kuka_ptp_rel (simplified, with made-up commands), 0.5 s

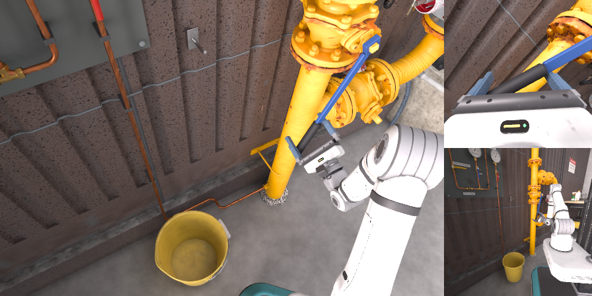R joints 92 43 128 -44 -93 -42, 196 -555 762, 67 -72 17, -57 -36 74, 110. Torso joints 244. Camera 284 79 1568, 13 -52 -84, -96 -28 2

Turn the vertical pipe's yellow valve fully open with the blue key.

PTP_REL {A1 6.23, A2 4.33, A3 -11.48, A4 -8.34, A5 2.86, A6 -7.67}
